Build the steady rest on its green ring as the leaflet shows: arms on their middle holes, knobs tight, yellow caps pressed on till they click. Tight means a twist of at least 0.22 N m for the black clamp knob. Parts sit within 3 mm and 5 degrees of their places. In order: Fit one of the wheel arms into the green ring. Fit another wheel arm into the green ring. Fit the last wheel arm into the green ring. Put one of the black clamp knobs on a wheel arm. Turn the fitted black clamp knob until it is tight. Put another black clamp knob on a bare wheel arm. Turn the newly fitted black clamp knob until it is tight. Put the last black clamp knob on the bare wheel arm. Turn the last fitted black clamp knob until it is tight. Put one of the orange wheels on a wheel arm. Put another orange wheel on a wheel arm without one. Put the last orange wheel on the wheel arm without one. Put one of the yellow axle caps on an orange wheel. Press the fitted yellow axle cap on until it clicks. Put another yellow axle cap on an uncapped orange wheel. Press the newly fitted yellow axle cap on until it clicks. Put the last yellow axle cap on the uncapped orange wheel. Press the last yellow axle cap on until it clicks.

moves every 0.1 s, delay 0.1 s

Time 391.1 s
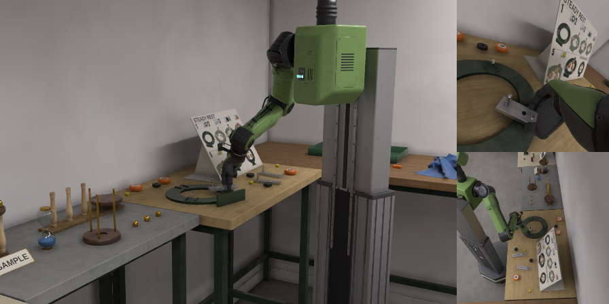C511 R500628750493600494476504597024t514526624i523565625m506566625r490543556e552551781

R500500500t500499500i500501500m500501500
R500498500500498500500t500499500i500502500m500502500
R499490501500492500500t500498500i500503500m500503500
R499480501500486501500t500497500i500504500m500504500
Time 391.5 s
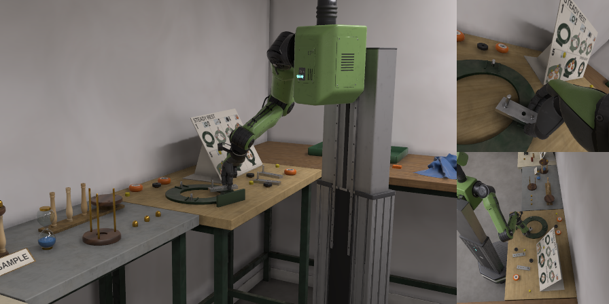C511 R500628750493600494475504597028t514524624i523566625m506567625r490543556e552551781

R500477501500483500500t501491499i500509500m500509500r500499503
R501480499500484500500t501493500m500507500r500498506
R500488498499491500500t501496500r500497507
R500496499r500498506
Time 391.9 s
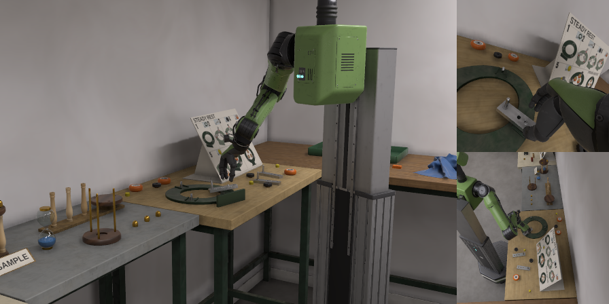C511 R500619750494600493454504589042t514517624i523574625m506575625r490542558e544537790

Rr500499504
Rr500500503
R501500500t500505500i500497500m500496500
R505501501502502498500i500496500
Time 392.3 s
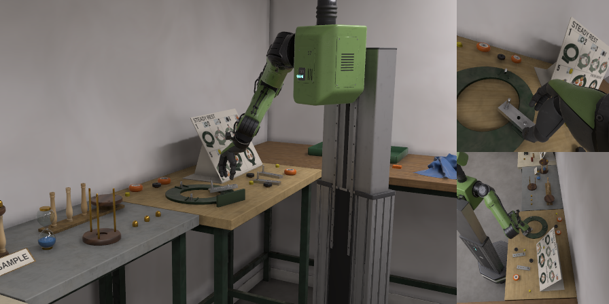C511 R500618750494599492452504588044t515517624i523576625m506576625r490540565e542534790

R511503503504506497500t500505500m500496500
R515506503505510496500t500504500i501496500m500496500
R515510503505513496500t500504500m500496500
R510512502503512497500t500504500i500497500m500496500
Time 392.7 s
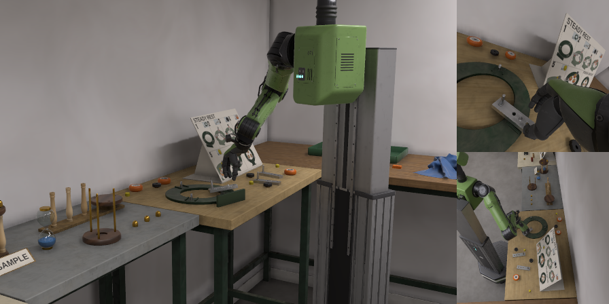C511 R504619751498600497460502592034t515522624i523572625m506571625r490540566e548540788

R504512500501509499500t500504500i500497500m500496500
R500507500t500504500i500496500m500496500
R500502500500502500500t500504500m500496500
R500500500t500504500i500497500m500496500
